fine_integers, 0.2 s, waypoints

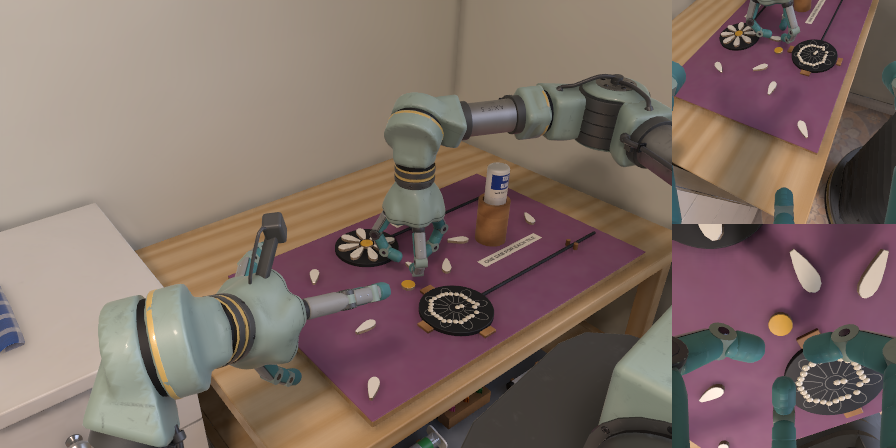R 533 -178 862, 0 0 -100, -92 -39 0, 31, tips 0 -23 133, 20 12 132, -20 12 133. L 417 127 1015, 29 -83 -48, -78 -49 39, 142, tips 0 82 147, 71 -41 147, -71 -41 147. Base. Camera 12 445 1430, 64 -57 -52, -68 -73 -3
53349,-17778,86160,26161,-17350,53,3082,0,-2347,13309,1997,1189,13247,-2039,1173,13275,41655,12719,101513,20305,-8336,8579,14210,0,8201,14657,7110,-4104,14652,-7110,-4105,14652,0,0,0

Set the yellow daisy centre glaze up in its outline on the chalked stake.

53828,-17811,81719,26163,-17345,53,3138,0,-2336,13306,2055,1120,13263,-2070,1215,13309,41685,12725,101500,20306,-8344,8589,14210,0,8202,14656,7111,-4105,14652,-7110,-4106,14652,-43,-11,-1
